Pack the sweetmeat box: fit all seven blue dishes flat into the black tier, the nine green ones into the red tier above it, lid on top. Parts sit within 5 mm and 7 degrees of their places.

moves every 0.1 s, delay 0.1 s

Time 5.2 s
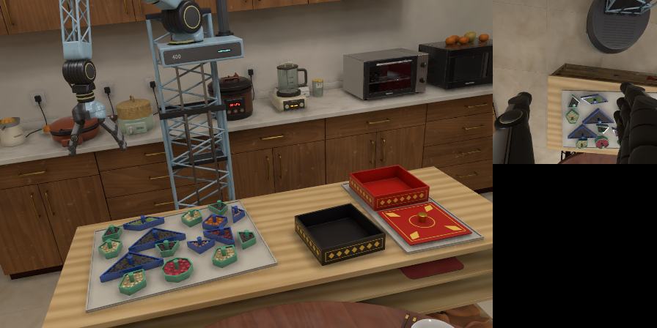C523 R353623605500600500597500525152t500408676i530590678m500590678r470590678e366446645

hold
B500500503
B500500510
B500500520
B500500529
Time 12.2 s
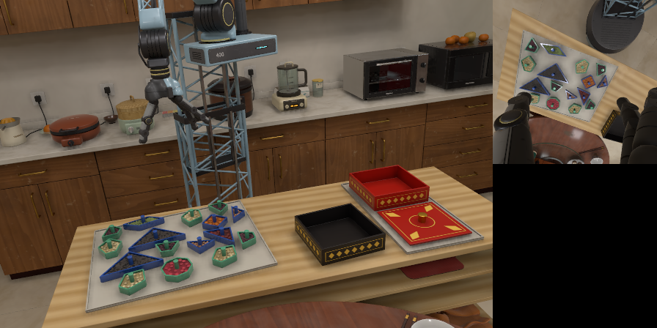C523 R428600573500600500584501554152t500407676i530625657m500590678r470625657e429432629

R498444497
R498444496502501500500
R496445494502502500500t500501500m500499500
R492450487503504500500t500505500m500495500
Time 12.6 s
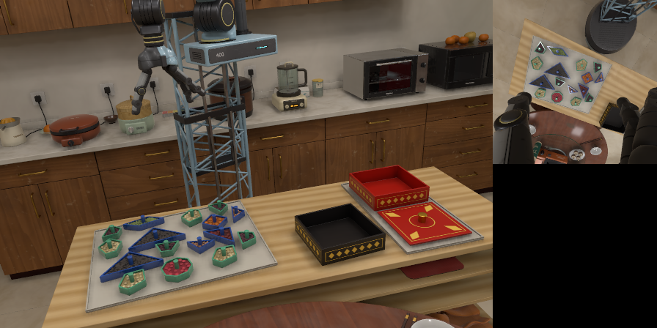C523 R428576572499600501585500553152t500407676i530625657m500590678r470625657e432420645

R487457478505506501500t500508500m500492500
R480474466508510501500t500510500m500490500
R473492456510513501500t500510499m500490499
R469502451511514501500t500509500m500490500
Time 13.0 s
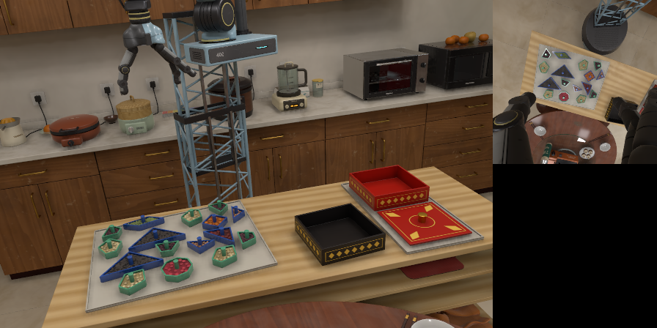C523 R421560561498600509591498542140t500417676i530625657m500580679r470625657e434418647

R470503452511514501500t500507500m500490500
R472502456510514501500t500506500m500490500
R474501459509513501500t500506500m500489500
R475502461508511501500t500507500m500489500
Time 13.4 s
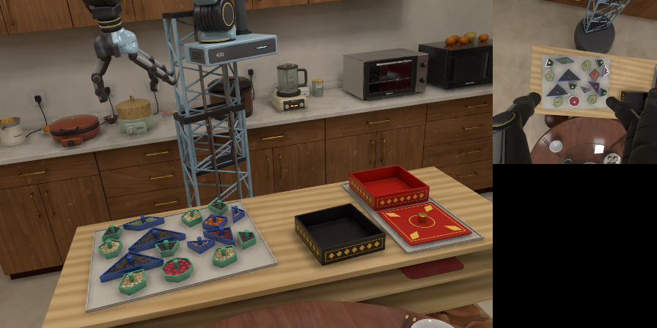C523 R409560542501597525597493522119t500425676i530625657m500568678r470625657e428435626

R477503465507510500500t500508499m500489500
R479503469507510500500t500508499m500488500
R481503472506509500500t500508500m500488500
R484507475505507500500t500508500m500488500e499547470
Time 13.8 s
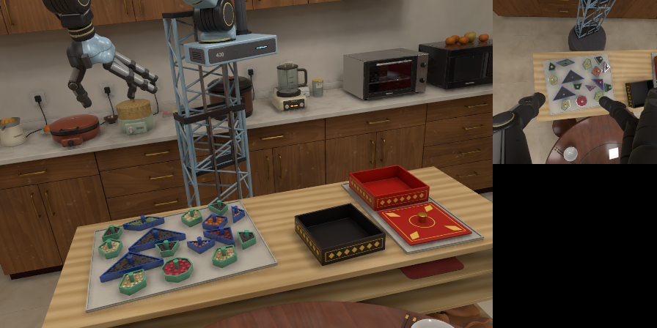C523 R401560527506594535599492506097t500434676i530625657m500554678r470625657e424455610

R486510479504506499500t500509500m500489500e503546472
R488511481504506499500t500510500m500489500
R488513482504505500500t500510500m500488500
R490526485503504500500t500509500m500488500
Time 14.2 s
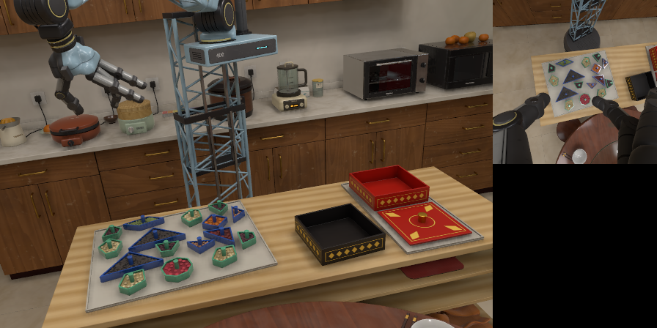C523 R395563518511591540599490496074t500443676i530625657m500541678r470625657e424475599

R494541490503503500500t500509500m500488500
R497541495502502500500t500510500m500488500
R499532498t500512500m500489500
R499516500t500512500m500494500
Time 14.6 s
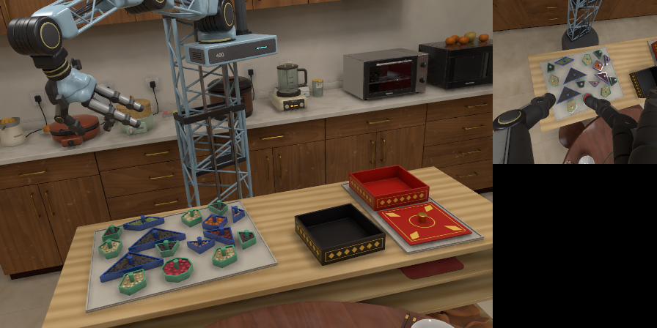C523 R393578513512589543599490492049t500454676i530625657m500526678r470625657e422497592

Rt500512500m500496500
Rt500512500
Rt500512500
Rt500502499m500498499
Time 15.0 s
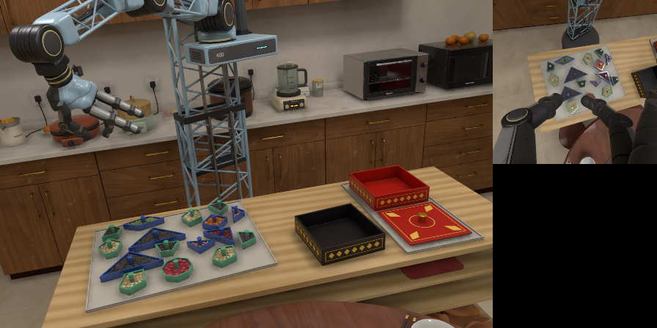C523 R393581514512590543599490492031t500467676i530625657m500521678r470625657e422499592

R501500500t500506498i500498502m500489496r500498502
Rt500502500i500499500m500501500r500499500
R500501500t500504500m500503501
R500504500t500503501i500501499r500501499e499504500
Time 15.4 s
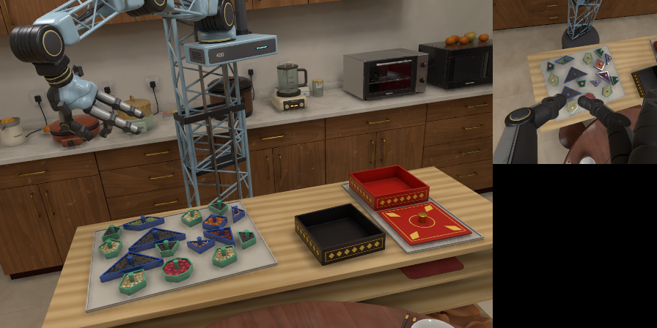C523 R393581514512590543599490492021t500473675i530622659m500517677r470622659e422499592

R500508500t500501500m500499500e499508500
R500512500t500507498i500502498m500488496r500502498e500512500
R500515500t500502500i500504496m500501500r500504496e500515500
R501518501i500505496r500505496e500516500
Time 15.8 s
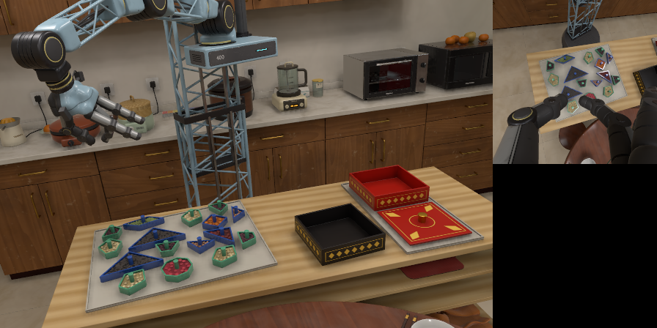C523 R393585513512590543599490492015t500476675i530620661m500515676r470620661e421502592

R500521501i500503497m500507502r500503497e500519500
R500522500i500504496r500504496e500521500
R500520500e500519500
R500518500e500518501
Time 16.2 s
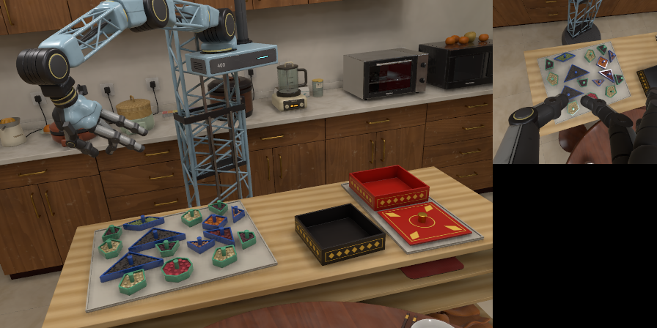C523 R393594513512590543599490492021t500476676i530624658m500521678r470624658e421510592

R501517501e500518500
R501519500e500520500
R500519500e500519500
R500518500e500518500
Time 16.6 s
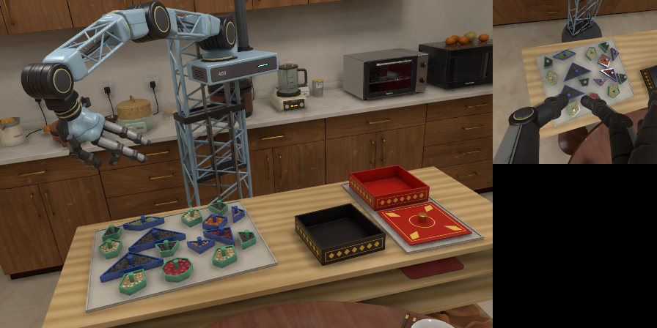C523 R393603513512590543599490492021t500476676i530625657m500521678r470625657e421518592

R500517500e500518501
R500519500e500520501
R500519500e500519500
R500517501e501516500
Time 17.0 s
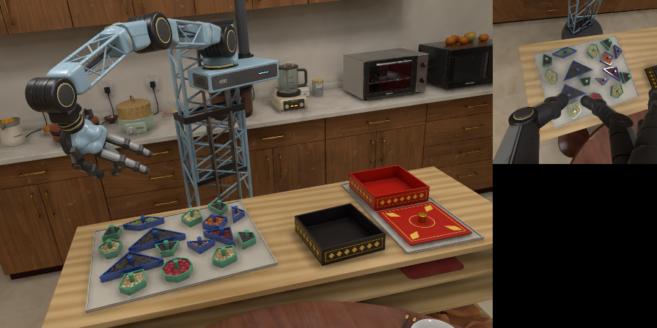C523 R393611513512590543599490492021t500476676i530625657m500521678r470625657e421527592

R500517501e501517500
R501518500e500519500
R501517500e500518500
R500519500e500519500
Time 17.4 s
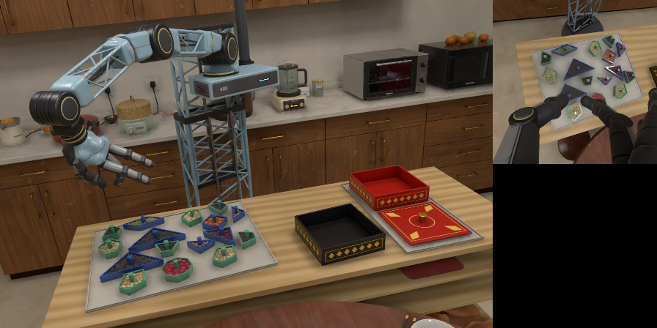C523 R393618513512590543599490492021t500476676i530625657m500521678r470625657e421534592

R500519500e500519500
R500517500e500516500
R500515500e500515501
R500515501e500516500
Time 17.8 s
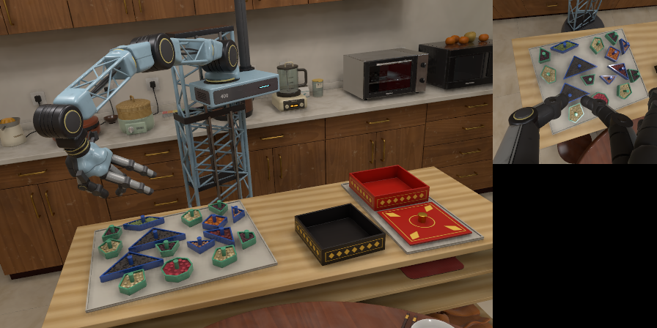C523 R393627513512590543599490492021t500476676i530625657m500521678r470625657e421544592

R500517500e500518500
R501518500e500517500
R500516500e500516500
R500515501e500515500
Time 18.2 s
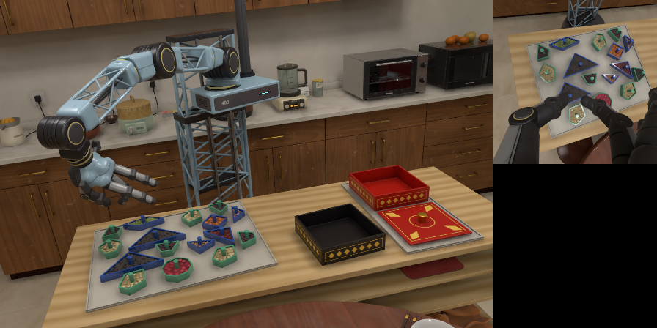C523 R393634513512590543599490492021t500476676i530625657m500521678r470625657e421549592

R500515500e500516501
R501517500e500517500
R500516500e500517500
R500515500e500516500
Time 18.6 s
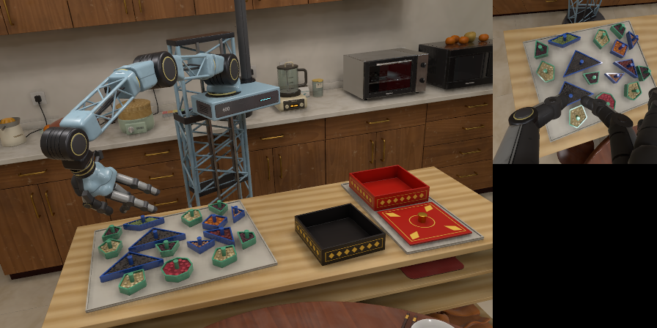C523 R393641514512590543599490492021t500476676i530625657m500521678r470625657e421556592

R500516500e500516500
R501516501e500515500
R501516501e500516501
R500519500e500520500
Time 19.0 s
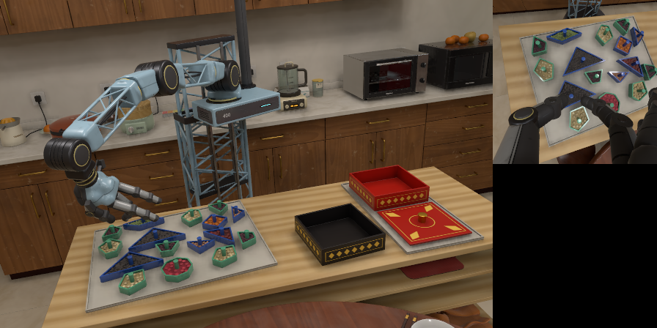C523 R393647514512590543599490492021t500476676i530625657m500521678r470625657e421563592

R500519500e500520500
R500520500e500520500
R500520500e500521500
R500518500e500519500
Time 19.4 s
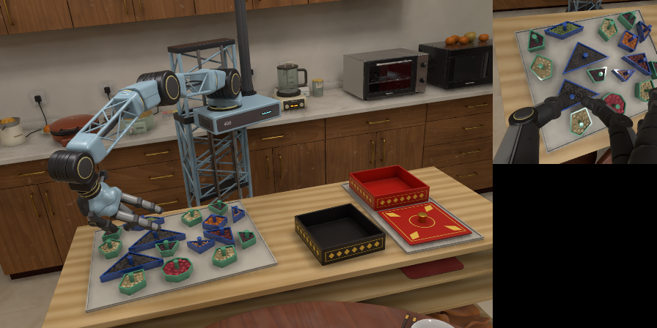C523 R393656514512590543599490492021t500476676i530625657m500521678r470625657e421572592

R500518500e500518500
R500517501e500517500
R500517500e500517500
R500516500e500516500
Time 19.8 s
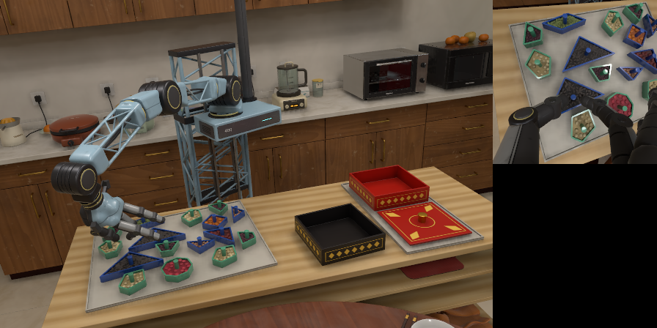C523 R393664514512590543599490492021t500476676i530625657m500521678r470625657e421580592

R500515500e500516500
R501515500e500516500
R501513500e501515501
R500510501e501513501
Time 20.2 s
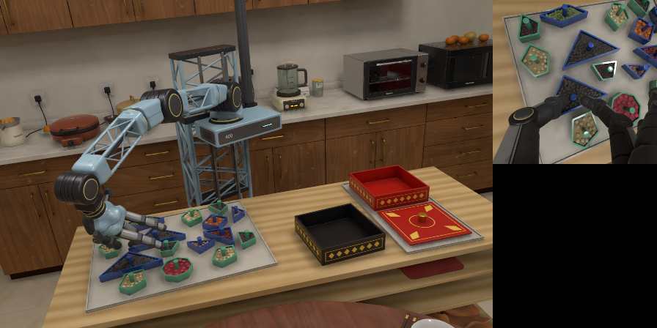C523 R393671513512590543599490492021t500476676i530625657m500521678r470625657e421587592

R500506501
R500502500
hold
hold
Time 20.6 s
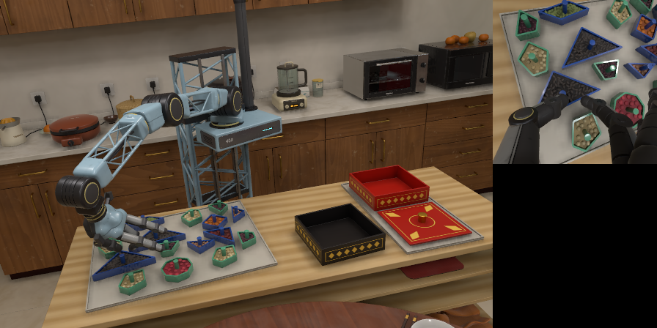C523 R393673514512590543599490492021t500476676i530625657m500521678r470625657e422590592

hold
hold
R495503503500499500500
R489506507500497500500
R487507509500497500500
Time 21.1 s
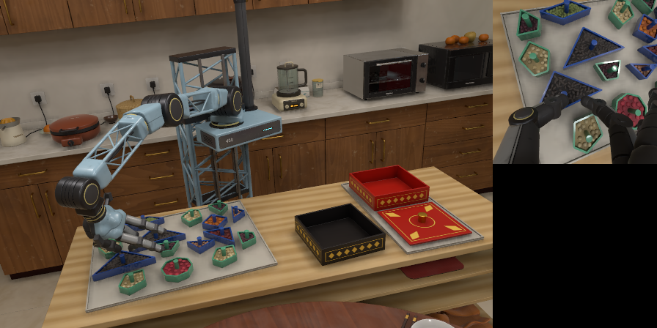C523 R391674514512590543599490493021t500476676i530625657m500521678r470625656e421591592

R489506507500498500500
R493504504
hold
hold
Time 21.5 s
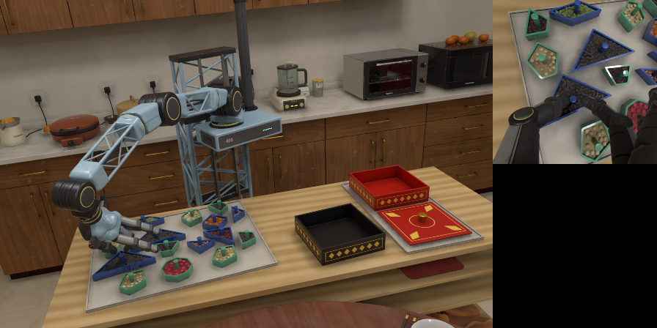C523 R387676517511590543599490496021t500476676i530625657m500521678r470625656e419590593

hold
R500507501500499501500
R500513502
R500516501
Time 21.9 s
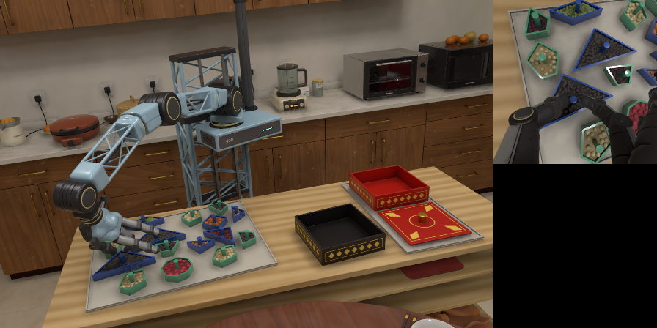C523 R387678517510590543600491497021t500476676i530625657m500521678r470625656e419589593

R499514500
R500508500
hold
Rt500501500m500499500
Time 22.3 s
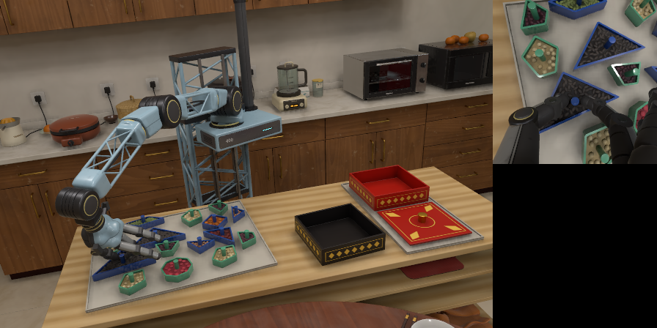C523 R387682517509590543600491497021t500477676i530625657m500521678r470625656e419592592

Rt500504500m500496500
hold
Rt500504500m500495500
Rt500504500m500495500
Rt500504500m500495500
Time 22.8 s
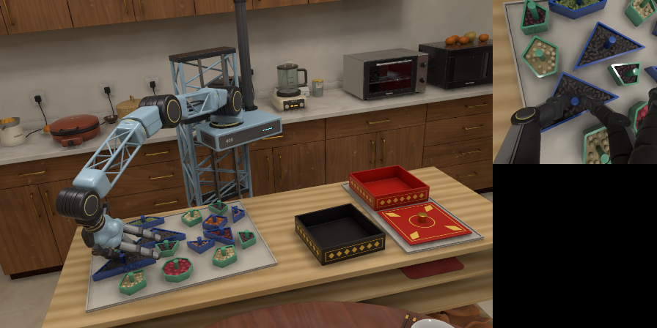C523 R387682517509590543600491497014t500480676i530625657m500517678r470625656e419592592

Rt500499500m500499500
Rt500503499i500498502m500494498r500498502
Rt500506497i500494505m500489495r500494505
Rt500509496i500493506m500486493r500493506
Ri500492506r500492506
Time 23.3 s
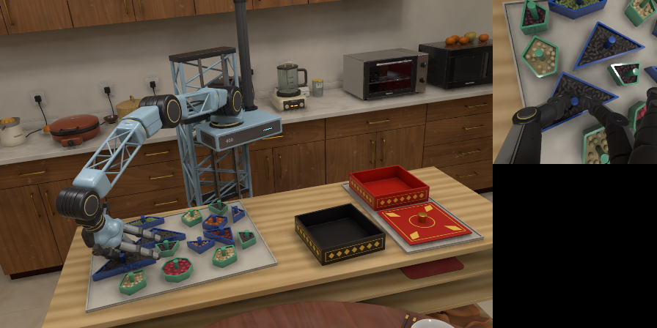C523 R387682517509590543600491497009t500482675i530622659m500514678r470622659e419592592

Rt500506498i500492506m500491496r500492506
Rt500503499i500492506m500494498r500492506
Ri500492505r500492505
Ri500492505r500492505
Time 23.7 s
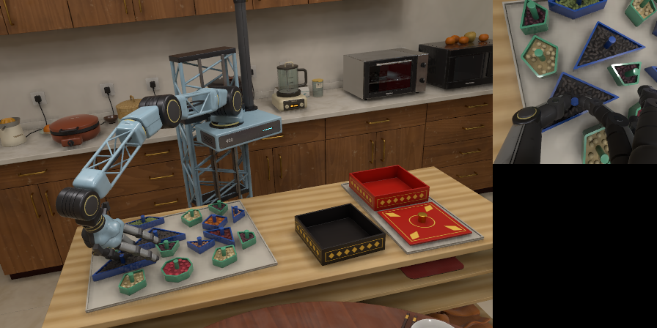C523 R387682517509590543600491497009t500482675i530612667m500515678r470612666e419592592

R500498500i500492505r500492505
R500489500
R501478501
R509468502500505500500t500505499i500497502m500492498r500497502
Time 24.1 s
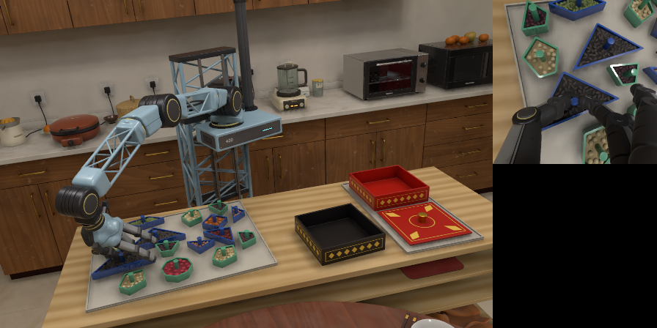C523 R387680517510590543600491497010t500482675i530604672m500515678r470604672e419591593

R518465503500510500500i500495502m500491497r500495502
R526471504500514500500t500507498i500495503m500489496r500495503
R531480506501517499500t500508497i500495502m500488495r500495502
R533488507501519499500t500509496i500496502m500487494r500496502
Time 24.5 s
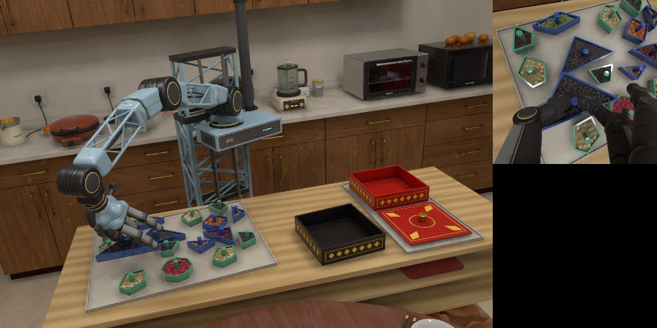C523 R396667519516590541598491481009t500481676i530599674m500514678r470599674e421577596

R533492506500519499500
R534493506499519499500t500510496i500498501m500486494r500498501
R534495506500519499500
R533496506500519500500
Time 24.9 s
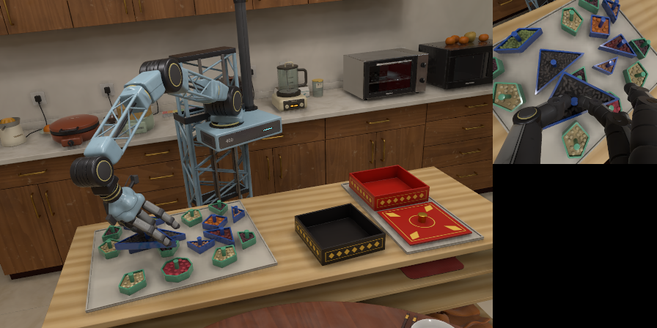C523 R410664522527590535588491454008t500482675i530596676m500514678r470596676e423563601

R533497507500519500500
R533497507500519499500
R533498507499519499500
R533499506499519499500
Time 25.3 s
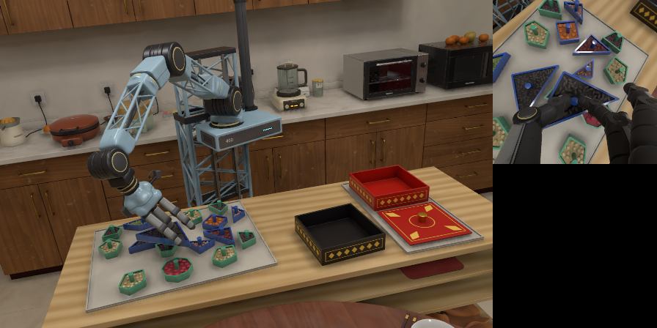C523 R425664525536590526572491431008t500482675i530595676m500514678r470595676e427551606

R534498507500518499500
R534499507500518500500
R533499507500519500500
R533498507500519500500
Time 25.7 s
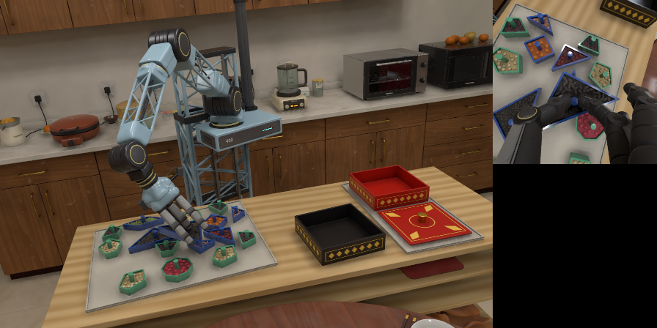C523 R439664528542590515550491414008t500482675i530595676m500514678r470595676e432540612

R533498507499518500500
R534499507499518500500
R534498508500519499500
R534498507500519499500
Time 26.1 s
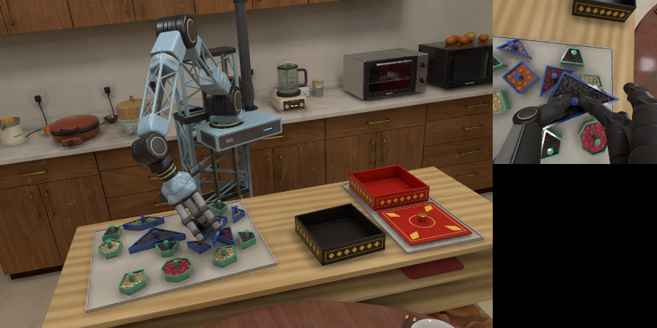C523 R454664531544590502523491403008t500482675i530595676m500514678r470595676e439531618

R533499507500518500500
R534499507500518500500
R534498507499519500500
R534498508499519500500
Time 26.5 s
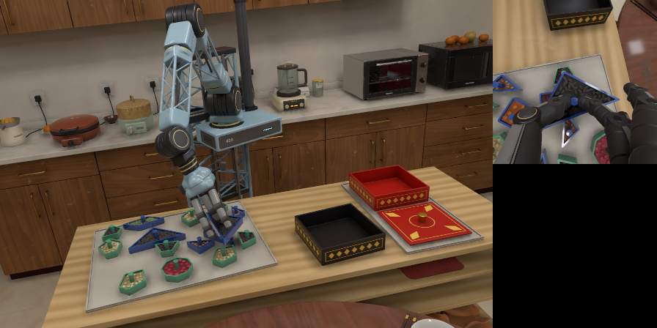C523 R469664534543590490495491401008t500482675i530595676m500514678r470595676e447523624

R534498508500518500500
R535499507500518500500
R535499507500518500500
R534499508500518500500
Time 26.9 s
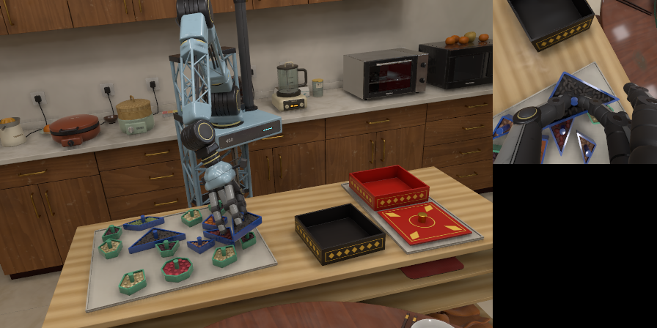C523 R483664538538590478467491406008t500482675i530595676m500514678r470595676e455517630

R534499507500519500500
R535499506500519500500
R535498506499518501500
R535499507500518501500
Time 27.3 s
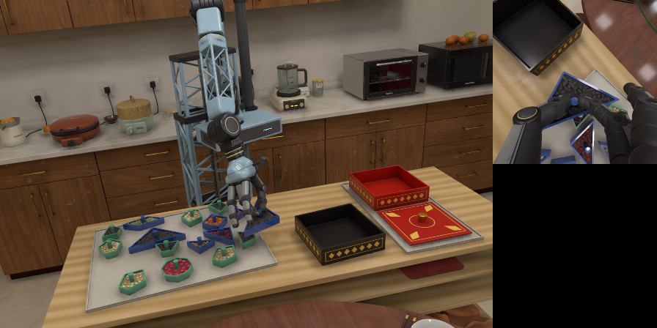C523 R498664541531590468442491419008t500482675i530595676m500514678r470595676e466512635

R534499507500518500500e535496510
R530499506500515500500e530497509
R524499505500513501500e529499508
R522500504500511501500e532500509
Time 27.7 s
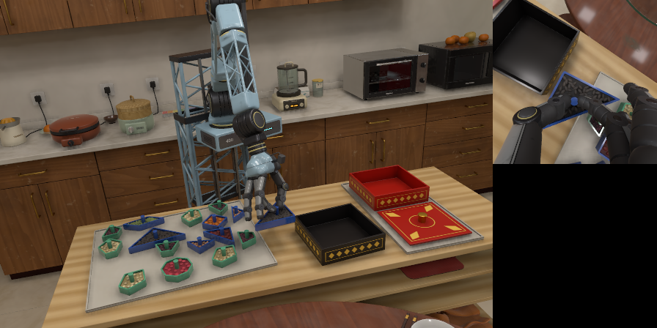C523 R511664544522590462424491436008t500482675i530595676m500514678r470595676e480510640

R521500504500510500500e534501509
R519499504500510500500e535501510
R517499504500510501500e535502511
R518499504500510501500e536503512
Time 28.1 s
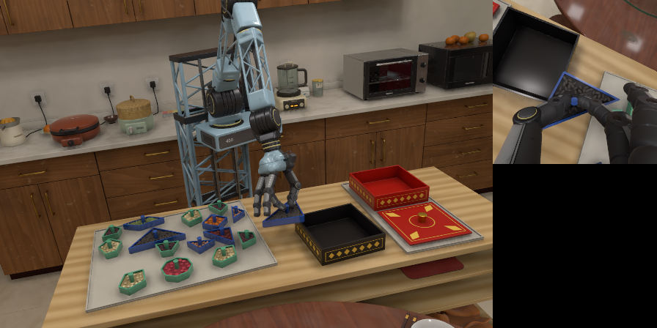C523 R519664545515590459415491449008t500482675i530595676m500514678r470595676e493511644

R518499503499510500500e537505513
R518499503499509500500e538506514
R518500504500509501500e539508515
R518500504500510501500e539509515
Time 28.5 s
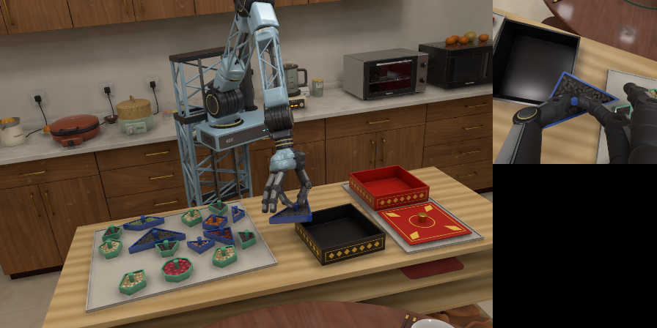C523 R528664547508590457408491463008t500482675i530595676m500514678r470595676e512513651

R519499503500511501500e540511517
R520499503500511501500
R521500504500511500500
R524500504500512500500e542516520
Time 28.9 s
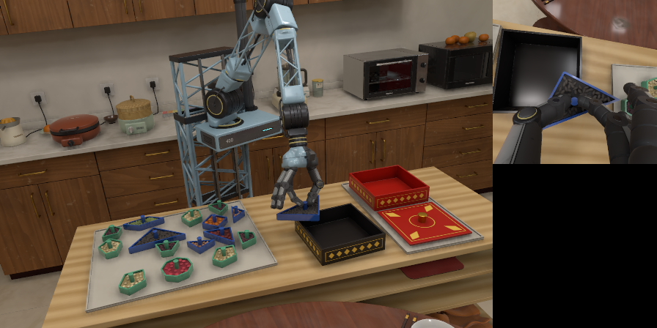C523 R535664549501590456403490477008t500482675i530595676m500514678r470595676e524517657

R526500504500514501500e544520522
R529500505500515501500e545523524
R530501505499516501500e547528525
R528502505499515501500
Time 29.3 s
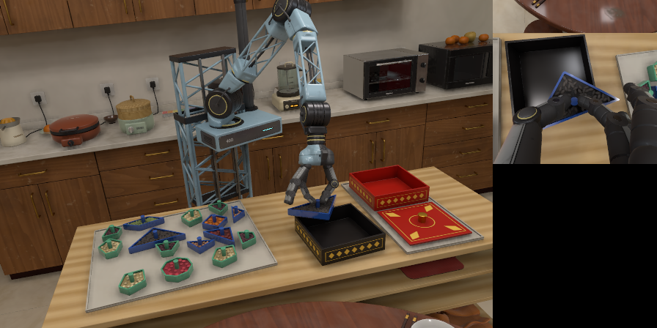C523 R546664551492590457400490498008t500482675i530595676m500514678r470595676e542525667

R523506504500512501500
R515507502500508500500
R506504501500504500500
hold
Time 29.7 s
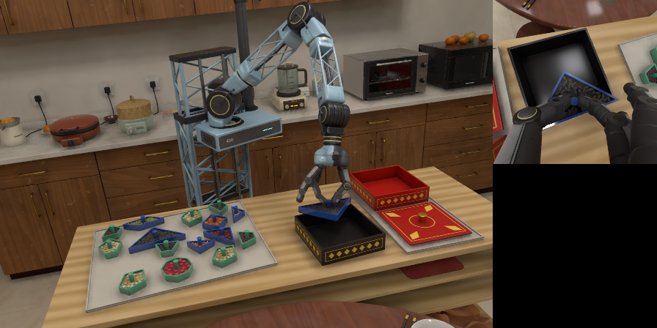C523 R555666552485590459401490514008t500482675i530595676m500514678r470595676e556535674

hold
hold
R498501500499498499500
R497504501499496498500
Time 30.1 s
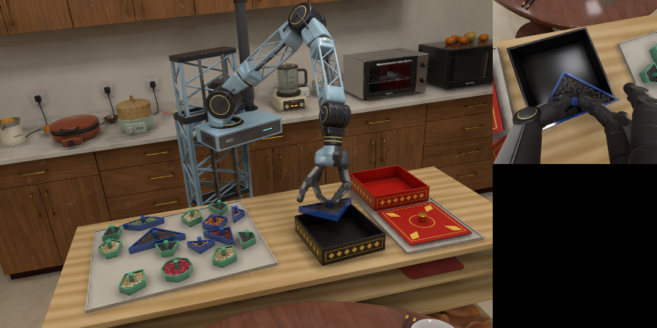C523 R555666553485590459401490514008t500482675i530595676m500514678r470595676e557536675

R497509502500496498500
R498515501500498498500
R499519501500499499500
R499519500
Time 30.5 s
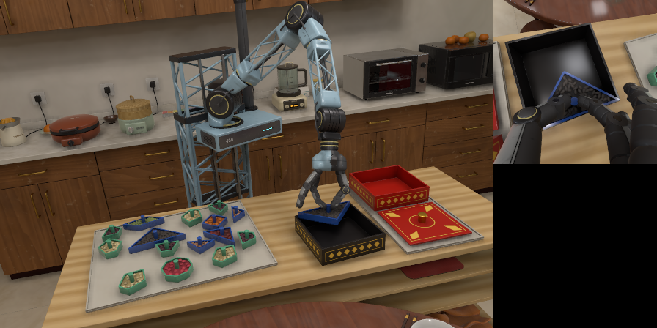C523 R554672553489590458401492509008t500482675i530595676m500514678r470595676e554534671

R500517501
R500515500
R500514500
R500512500
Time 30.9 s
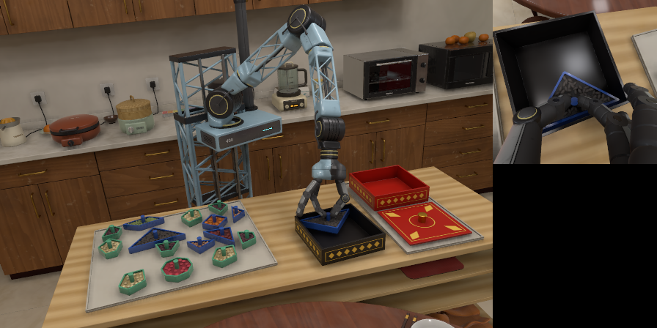C523 R554679553489590458401492509008t500482675i530595676m500514678r470595676e556538667

R500507500
hold
R500500501
hold
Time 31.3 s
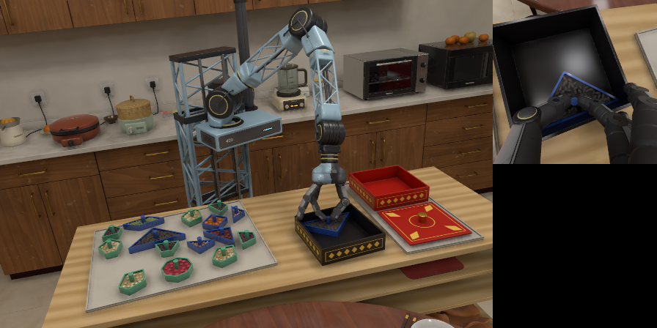C523 R554682553489590457401492509008t500482675i530595676m500514678r470595676e557540666

R500501501t500508497m500490496
R500500500t500503499m500497499
R500499500t500499500m500501500
R500498500
R499495500t500499500
R499486500t500499500m500500499
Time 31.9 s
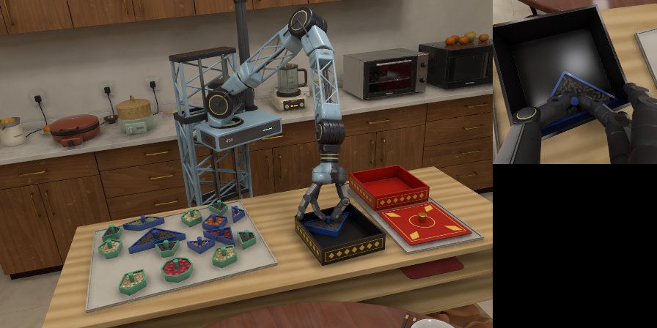C523 R554682553489590458401492509012t500481676i530595676m500516678r470595676e557540666

R497477500t500497500m500503500
R482476500500501500500t500496500i500504498m500505500r500504498
R464482500501502500500t500497500i500516491m500505500r500516491
R450488500502503500500t500499500i500520489r500520489
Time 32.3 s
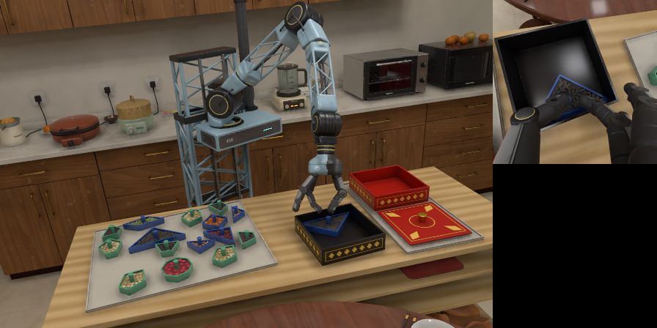C523 R549673553489590458401492510017t500478676i530597675m500518678r470597675e553534668

R445493501502504500500i500519488m500502500r500519488
R444497501502504500500i500514489r500514489
R444499500502504500500i500506495r500506495
R444499501502503500500i500504497
